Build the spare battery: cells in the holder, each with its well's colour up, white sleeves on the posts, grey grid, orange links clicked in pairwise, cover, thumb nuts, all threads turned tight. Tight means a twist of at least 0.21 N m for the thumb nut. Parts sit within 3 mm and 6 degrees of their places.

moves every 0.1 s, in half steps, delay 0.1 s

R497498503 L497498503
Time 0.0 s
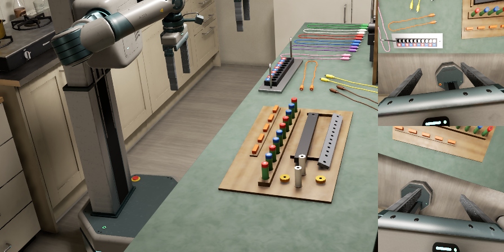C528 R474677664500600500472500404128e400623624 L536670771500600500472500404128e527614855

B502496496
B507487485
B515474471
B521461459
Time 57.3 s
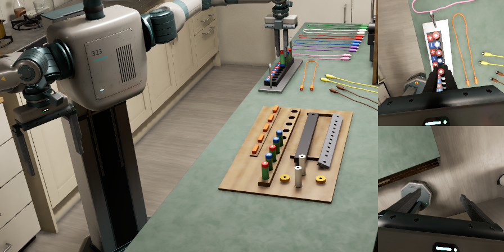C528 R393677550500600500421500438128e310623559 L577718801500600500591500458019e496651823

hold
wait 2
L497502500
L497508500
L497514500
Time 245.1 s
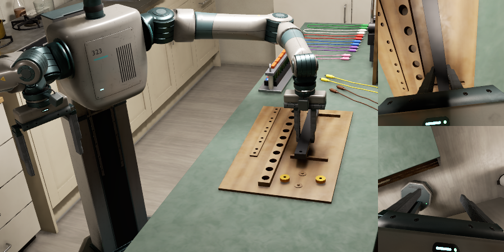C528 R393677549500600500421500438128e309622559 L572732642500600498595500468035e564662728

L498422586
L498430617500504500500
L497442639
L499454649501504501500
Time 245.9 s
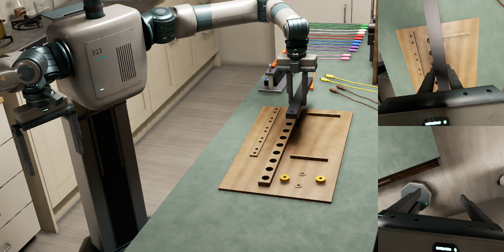C528 R393677550500600500421500438128e310622559 L572714679500600498594500465035e558651761

L495468656
L495468656
L496468654501504501500e418468621
L498468656e409472615
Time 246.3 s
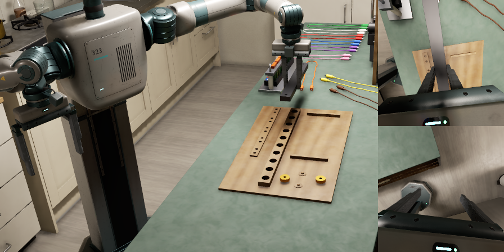C528 R393677550500600500421500438128e310622559 L572710703500600499593500464035e547645783

L496468654
L496468657503502500500
L496468657503504500500
L496468657
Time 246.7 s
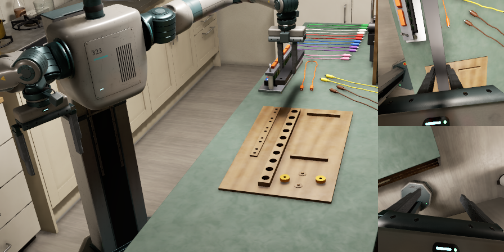C528 R393677550500600500421500438128e310622559 L572705728499600499592500462035e532641800

L496468654e397482576
L495468656501502499500e401490566
L496468654501502499500
L496472657501504499500
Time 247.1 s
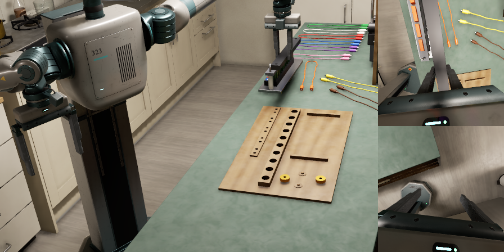C528 R393677550500600500421500438128e310623559 L571700752500600499592500460035e515637813

L496478654
L495490644e422494536
L496504629503502500500e440498525
L497522599e454508519
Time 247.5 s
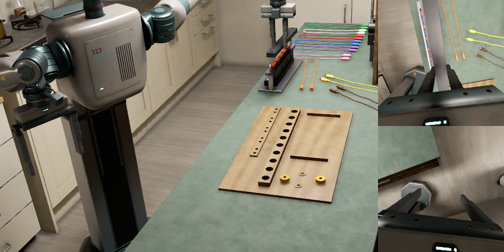C528 R393677550500600500421500438128e310622559 L571698775500600499591500459035e501636821

L497534572
L498538542
L498536523
L497526509
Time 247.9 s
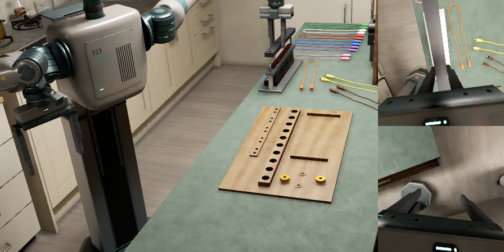C528 R393677550500600500421500438128e310623559 L571703787499600500591500458035e495637823

L499514504
hold
hold
L497498500
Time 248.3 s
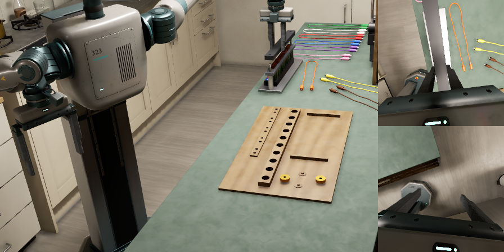C528 R393677550500600500421500438128e310623559 L571706788500600500591500458035e494637824

L497498500
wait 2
L497504500503500497500
L496512499506500497500
L496514499
L496514499
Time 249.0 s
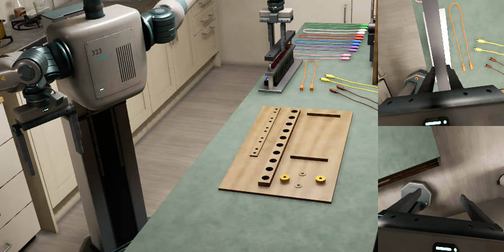C528 R393677550500600500421500438128e310623559 L571707787501600501591500458035e494637824

L497512500
L499512501
L499512501
L499510501
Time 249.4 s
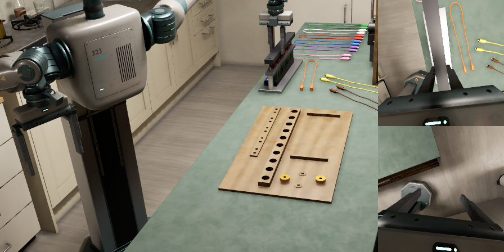C528 R393677550500600500421500438128e310623559 L571709787501600502591500458035e494638824

L497508500
hold
L497500500
hold
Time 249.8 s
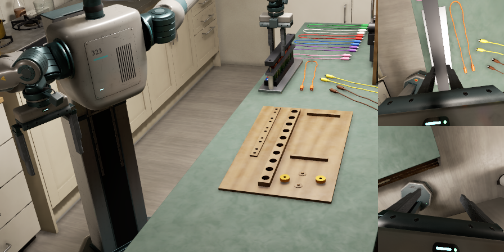C528 R393677550500600500421500438128e310623559 L571711787501600502591500458035e494638824

hold
L497500500
L497504500
L497510500
L499514501
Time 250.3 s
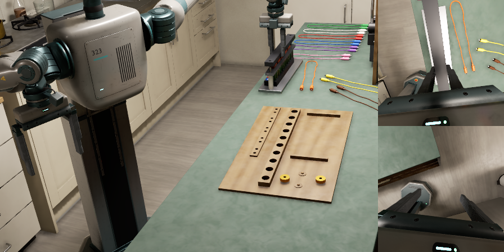C528 R393677550500600500421500438128e310623559 L571712787501600502591500458035e494638824

L499518501e499510501
L499522501e499510501
Le499508501
L497510500
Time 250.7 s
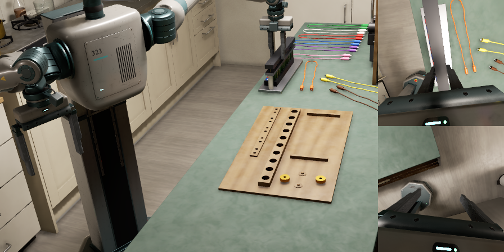C528 R393677550500600500421500438128e310623559 L571715787501600502591500458035e495639824

L497502500
hold
hold
L499504501
L499512501
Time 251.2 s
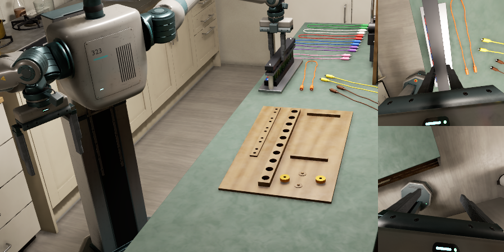C528 R393677550500600500421500438128e310622559 L571716787501600502591500458035e495639824

L499516501
L499514501
hold
hold
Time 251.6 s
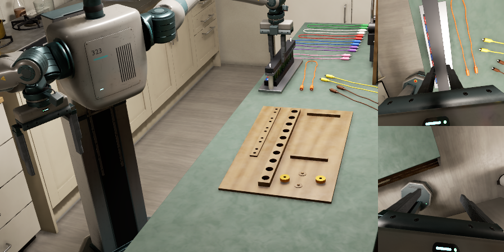C528 R393677550500600500421500438128e310622559 L571719787501600502591500458035e495640824

L497502500
hold
hold
L497502500500500500513
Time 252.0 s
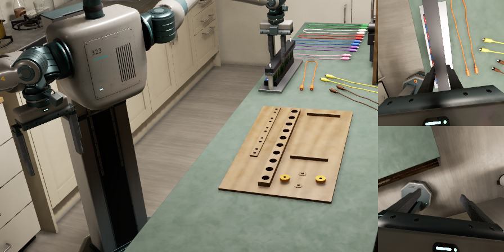C528 R393677550500600500421500438128e310622559 L571719787501600502591500458035e495640824

hold
hold
hold
L499490501
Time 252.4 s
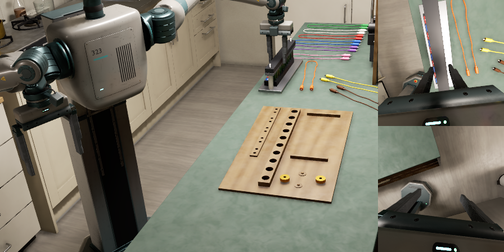C528 R393677550500600500421500438128e310622559 L571719787501600502591500458048e495640824

L499476501
L499456499e496496502
L497436492e496494502
L494426472499498499500
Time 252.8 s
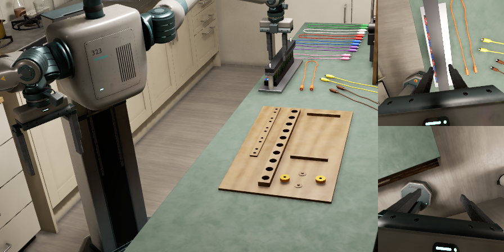C528 R393677550500600500421500438128e310622559 L571715787501600502591500458048e495639824

L490430444500492500500
L487446410500486500500
L483466382500480500500
L481484363500476500500e567500470
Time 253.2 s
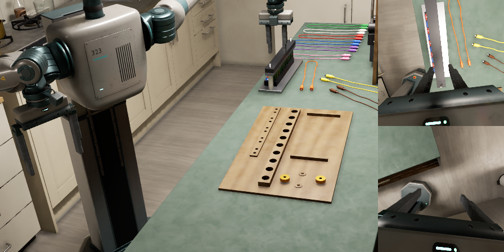C528 R393677550500600500421500438128e310622559 L570706780501600502592500461048e497637823

L480496356499476501500e576504464
L478504352499476501500e585508457
L478508352497474500500e591510448
L478512349497474500500e596516443
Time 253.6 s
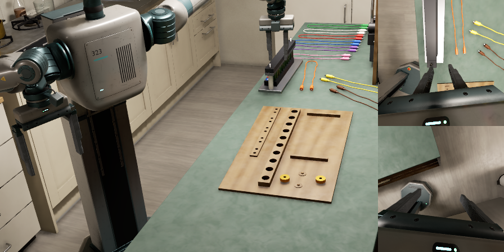C528 R393677550500600500421500438128e310623559 L567705755501600503597500475048e508637817

L478512349497474500500
L478512349497474500500
L480512351497474500500
L478512352499474499497
